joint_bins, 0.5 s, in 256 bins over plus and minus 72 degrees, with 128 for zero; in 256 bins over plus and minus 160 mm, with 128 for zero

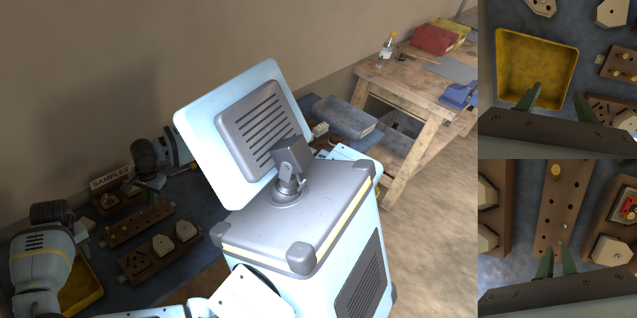R joints 119 -2 -92 61 92 -89 -45, 566 47 70, -1 1 -100, 96 29 -1, 15. L joints 128 56 -100 94 -84 89 -153, 536 348 98, -1 0 -100, -18 -98 0, 62. Torso joints 389. Base. Camera -72 498 973, 40 -61 -68, -79 -61 7

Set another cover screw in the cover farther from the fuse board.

125 127 127 124 126 130 117 36 128 128 128 128 128 128 128 144 128 128 128 128
